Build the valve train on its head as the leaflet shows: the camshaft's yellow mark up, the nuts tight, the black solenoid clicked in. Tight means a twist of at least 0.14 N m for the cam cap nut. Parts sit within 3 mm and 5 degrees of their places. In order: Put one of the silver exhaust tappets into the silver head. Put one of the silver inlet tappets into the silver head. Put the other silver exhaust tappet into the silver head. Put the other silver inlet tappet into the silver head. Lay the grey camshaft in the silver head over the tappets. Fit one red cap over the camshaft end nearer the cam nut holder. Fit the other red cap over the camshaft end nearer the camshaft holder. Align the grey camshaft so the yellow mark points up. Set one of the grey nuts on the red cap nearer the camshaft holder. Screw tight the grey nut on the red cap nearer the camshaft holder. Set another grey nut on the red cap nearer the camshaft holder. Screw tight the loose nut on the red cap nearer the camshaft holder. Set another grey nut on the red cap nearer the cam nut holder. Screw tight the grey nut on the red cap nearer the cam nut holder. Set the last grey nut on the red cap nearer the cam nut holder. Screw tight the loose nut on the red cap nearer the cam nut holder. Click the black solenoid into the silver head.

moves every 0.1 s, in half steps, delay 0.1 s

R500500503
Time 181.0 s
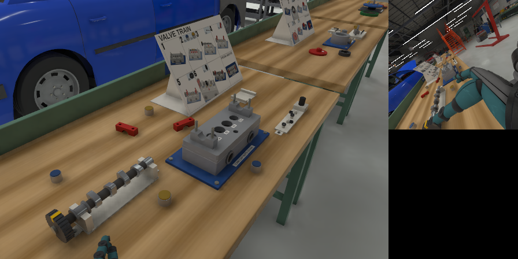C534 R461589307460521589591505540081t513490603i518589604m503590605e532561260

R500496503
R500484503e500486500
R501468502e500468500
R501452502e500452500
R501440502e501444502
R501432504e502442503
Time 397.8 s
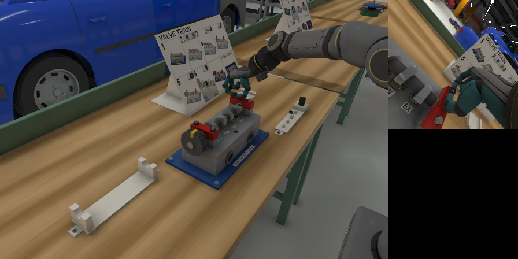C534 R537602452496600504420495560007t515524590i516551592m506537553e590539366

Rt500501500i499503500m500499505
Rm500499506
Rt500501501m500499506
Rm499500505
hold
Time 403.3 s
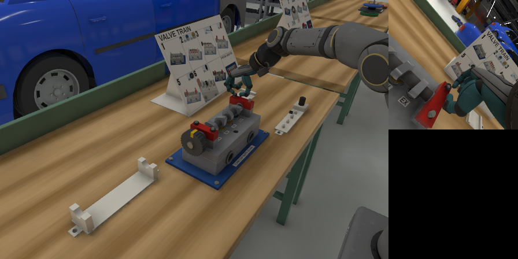C534 R538602454500600500420500560008t515524591i515554592m505536562e589541369

R473500475
R471498469t501501500
R490500463
R514500458t504503499
R528502480t504504498
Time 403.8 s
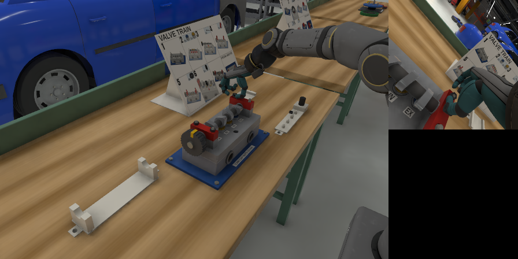C534 R535602450500600500420500560010t513523591i515554592m505536562e588541367

R530500508t501501499
R529500526
R528500532
R511500539
R482500540e475536530
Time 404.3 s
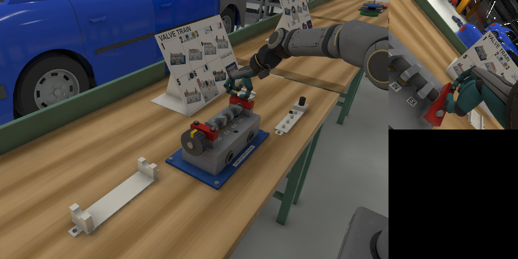C534 R540602451500600500420500559009t515525590i515557592m505536562e590539366

R466500517
R469500490
R473498475
R470498472
R486500480
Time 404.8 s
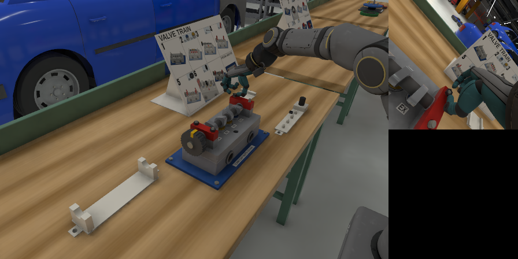C534 R536602453500600500420500560010t512523591i515554592m505536562e587542368

R507500490
R517500500t503504498
hold
Rt501503499
hold
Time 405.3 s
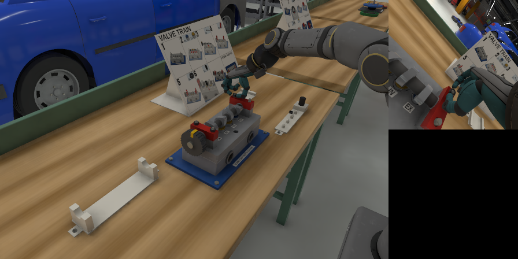C534 R537602451500600500420500560008t516525590i515554592m505536562e588540367

Rt500501500
hold
Rt499500500
hold
R503500490
R506500471t499500500
R507500473t499499500
R508500494
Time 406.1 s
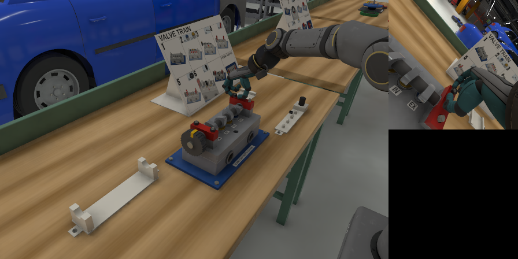C534 R537602449500600500420500560007t515526590i515555592m505536562e588539365

R516500518
R527500527
R520500535
R494500543
R472500530i500496499
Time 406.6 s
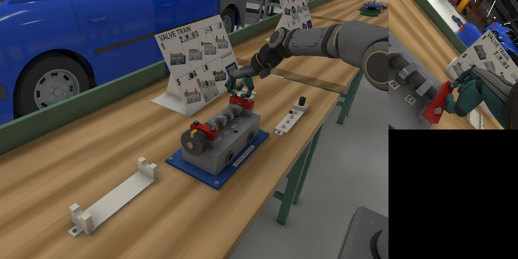C534 R540602452500600500420500560009t514525590i515556592m505536562e589539366

R468500503i500499500
R472500481
R470498472
R478500466
R504500458t504502500
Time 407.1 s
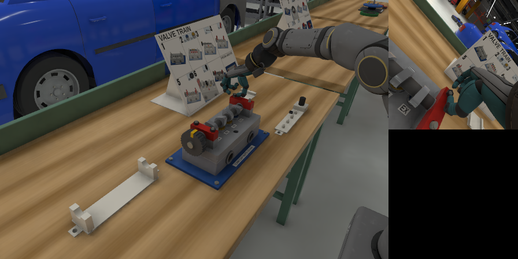C534 R536602452500600500420500560010t511522591i515554592m505536562e587542368

R521500468t505503499
R530500498t502502499
R528500519
R530500528t499500500
R522500534
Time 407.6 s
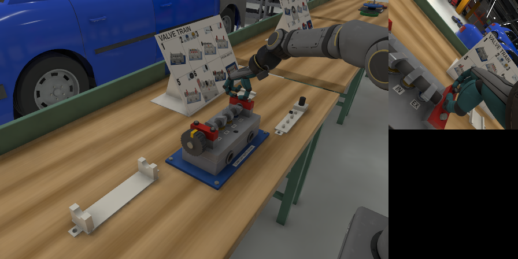C534 R538602449500600500420500559008t516525590i515555592m505536562e589538365

R496500542
R472502530i500497499
R466500504
R472500481
R470498472
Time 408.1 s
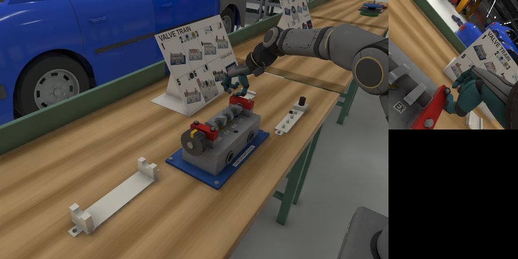C534 R536602454500600500420500560009t513524591i515554592m505536562e587543369

R478498466
R504500458t504503499
R523500467t505504498
R531500495
R528500519t500501500
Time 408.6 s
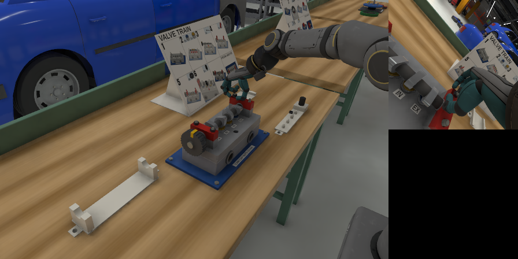C534 R537602448500600500420500560008t515525590i515554592m505536562e589539364

R530500528t499500500
R520500535
R496500542t499499500
R473500531
R468500503
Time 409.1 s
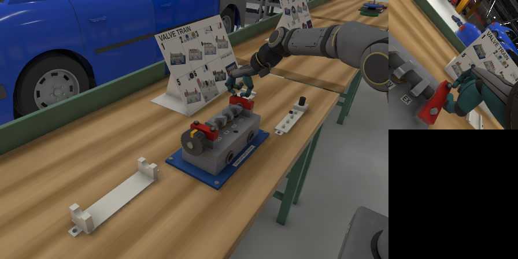C534 R539602454500600500420500560008t515525590i515555592m505536562e589541368

R472500481
R470498472
R478500466t502501500
R504500458t504502499
R521500468t505504498
